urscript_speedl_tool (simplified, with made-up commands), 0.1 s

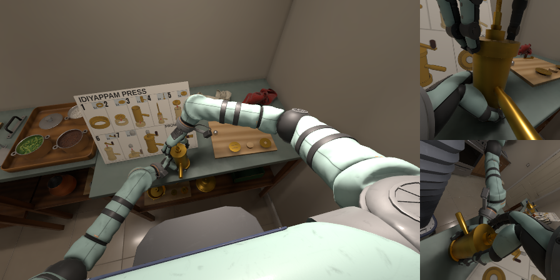R -120 537 315, -1 100 3, -87 1 -49, 58, tips 13 3 104, 20 74 105, 6 74 105. L -109 646 314, 77 64 8, 10 1 -99, 53, tips 13 -8 105, 21 -70 105, 6 -78 105. Base. Head -13 54. Camera 662, 0 83 56, 100 -1 0

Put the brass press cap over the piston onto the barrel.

right: speedl(in_tool([-0.005, 0.007, 0.000, 0.03, -0.02, 1.91]), a=5)
right: rq_move(117)
right: set_thumb([0.000, 0.000, 0.000])
right: set_index([0.000, 0.000, 0.000])
right: set_middle([0.000, 0.000, 0.000])
left: speedl(in_tool([0.000, 0.000, 0.000, 0.00, 0.00, 0.00]), a=5)
left: rq_move(132)
left: set_thumb([0.000, 0.000, 0.000])
left: set_index([0.000, 0.000, 0.000])
left: set_middle([0.000, 0.000, 0.000])
set_base([0.000, 0.000, 0.00])
set_head([0.00, 0.00])
